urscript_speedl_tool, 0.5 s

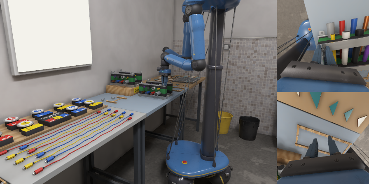R 289 295 2151, 0 100 0, 100 0 0, 34. L 214 328 1645, 0 100 0, -63 0 78, 16. Base. Camera 456, 0 23 97, 100 1 0

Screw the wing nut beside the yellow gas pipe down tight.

speedl(in_tool([0.000, 0.000, 0.000, 0.00, 0.00, 0.00]), a=5) # right
rq_move(161) # right
speedl(in_tool([-0.002, -0.001, 0.002, 0.01, -0.01, 0.67]), a=5) # left
rq_move(255) # left
set_base([0.000, 0.000, 0.000])
